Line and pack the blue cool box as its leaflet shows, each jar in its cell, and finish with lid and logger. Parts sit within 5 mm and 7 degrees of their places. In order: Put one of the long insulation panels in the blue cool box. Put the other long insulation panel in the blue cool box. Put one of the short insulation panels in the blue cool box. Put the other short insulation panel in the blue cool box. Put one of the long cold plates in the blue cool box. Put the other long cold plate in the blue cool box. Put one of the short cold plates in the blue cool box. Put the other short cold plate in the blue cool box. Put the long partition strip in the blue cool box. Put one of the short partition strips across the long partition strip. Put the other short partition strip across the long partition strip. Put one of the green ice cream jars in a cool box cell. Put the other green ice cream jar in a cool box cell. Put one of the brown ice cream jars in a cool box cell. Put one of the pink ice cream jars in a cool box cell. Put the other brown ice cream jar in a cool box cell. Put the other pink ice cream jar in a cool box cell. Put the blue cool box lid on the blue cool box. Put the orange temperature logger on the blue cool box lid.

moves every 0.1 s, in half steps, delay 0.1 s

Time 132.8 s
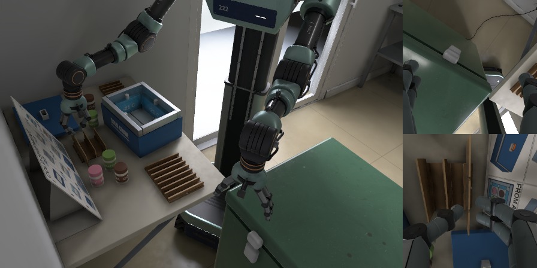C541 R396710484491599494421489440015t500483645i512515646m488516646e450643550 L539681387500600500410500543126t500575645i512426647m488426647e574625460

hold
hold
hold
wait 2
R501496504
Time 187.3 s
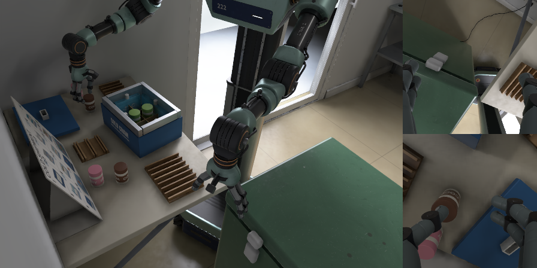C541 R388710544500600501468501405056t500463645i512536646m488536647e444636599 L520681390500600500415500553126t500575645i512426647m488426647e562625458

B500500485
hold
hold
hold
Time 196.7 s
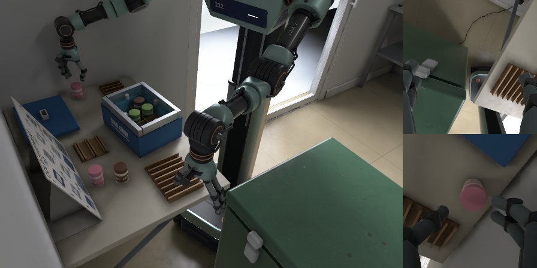C541 R368710575501600500406501535055t500463645i512536646m488536647e438628605 L509681393500600500419500558126t500575645i512426647m488426647e556625458

R504496501
hold
hold
hold
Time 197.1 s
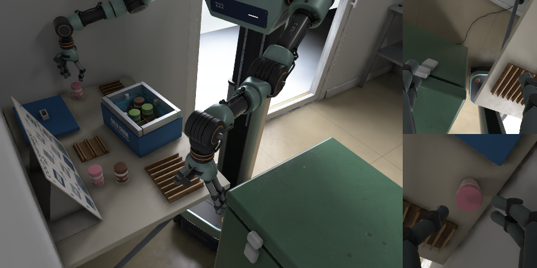C541 R367710576500600500407500537055t500463645i512536646m488536647e438628605 L509680393500600500419500558126t500575645i512426647m488426647e556625458

R506514498
R506530498
R506536500501502502500
R504532501
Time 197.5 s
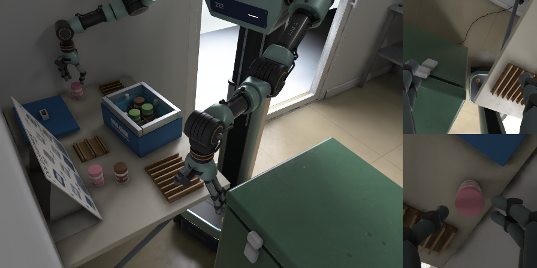C541 R367714576500600500407500537055t500463645i512536646m488536647e438629602 L509680393500600500419500558126t500575645i512426647m488426647e556625458

R504530501
R504526499t500504500i500496500m500496500
R504516501t500505500i500495500m500495500
R502506501m500495500
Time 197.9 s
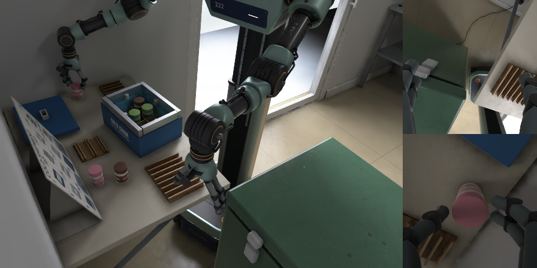C541 R367721576500600500407500537051t500466645i512533646m488534647e439632596 L509681393500600500419500558126t500575645i512426647m488426647e556625458

R502500501t500505500i500495500m500495500
Rt500505500i500495500m500495500
R504498501t500505500i500495500m500495500
Rt500501500i500495500m500494500
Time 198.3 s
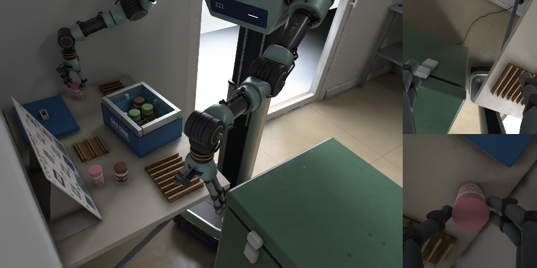C541 R367722576499600500407499537042t500470646i512529647m488529647e438632596 L509680393500600500419500558126t500575645i512426647m488426647e556625458

Rt500503499i500498499m500497499
Rt500508498i500495499m500494498
Rt500514496i500492498m500491497
Rt500514496i500491498
Ri500490498m500490498
Rt500513497
hold
R504496499
hold
R504496501
R504496501
hold
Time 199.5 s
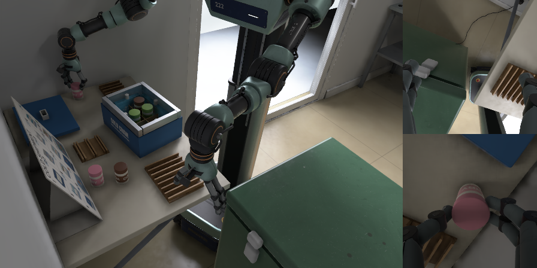C541 R368722576499600500407499537039t500472645i512528646m488528647e439632596 L509681393500600500419500558126t500575645i512426647m488426647e556625458

R502484501
R502462501
R518450497
R545452490500504500500
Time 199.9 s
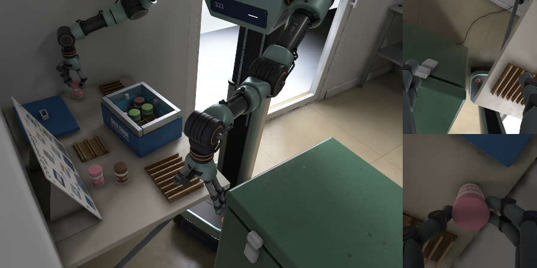C541 R367719576499600500407499537039t500472645i512528646m488528647e439631599 L509681393500600500419500558126t500575645i512426647m488426647e556625458

R562460485500506500500
R558474484499506498500
R544484488
R525492491
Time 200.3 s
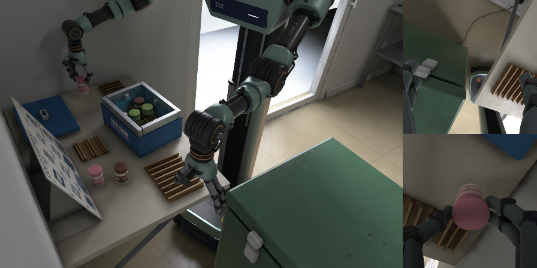C541 R378711573499600501409499540039t500472645i512528646m488528647e442628613 L509680393500600500419500558126t500575645i512426647m488426647e556625458

hold
R502498499
hold
B500500501
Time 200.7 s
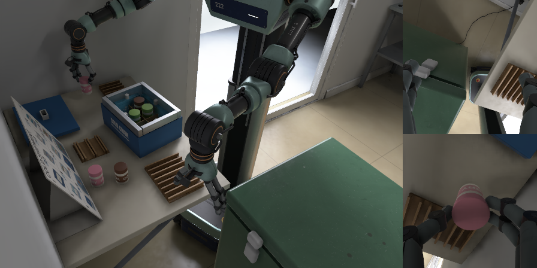C541 R380711572500600500409500541039t500472645i512528646m488528647e443628615 L509681393500600500419500558126t500575645i512426647m488426647e556624458

B498498509
B495496521
B492493535
B489491547
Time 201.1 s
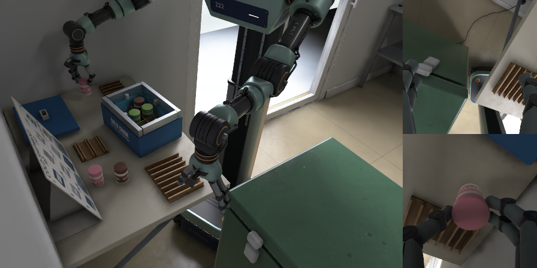C541 R380711568500600500408500538039t500472645i512528646m488528647e441627613 L514681392500600500417500556126t500575645i512426647m488426647e559625459

B487489558
B486488565
B485486571
B483485576
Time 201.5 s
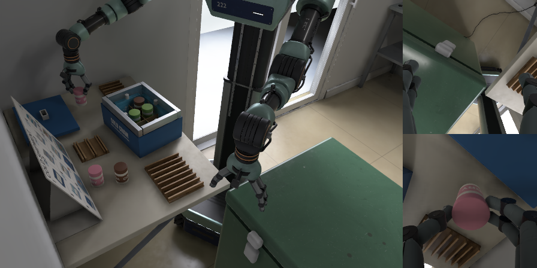C541 R380711546500600500403500523039t500472645i512528646m488528647e434627601 L541680395500600500409500542126t500575645i512426647m488426647e574625467

B483485577
B484485574
B485486571
B487488562
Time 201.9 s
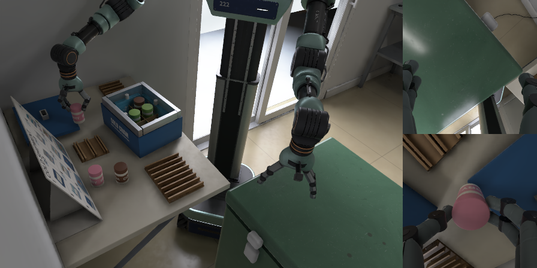C541 R387711516500600500400500500039t500472645i512528646m488528647e426628581 L577680405500600500402500520126t500575645i512426647m488426647e593625483

B488490554
B490492543
B493494530
B497497517
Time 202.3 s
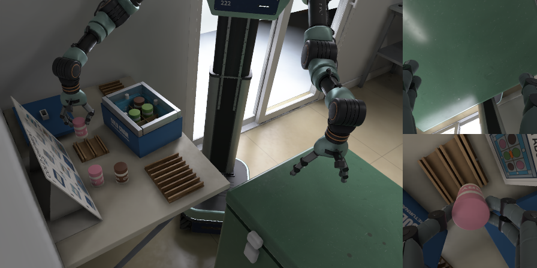C541 R395711496500600501401500484039t500472645i512528646m488528647e424628566 L602680417500600500400500504126t500575645i512426647m488426647e605624497

hold
hold
hold
hold
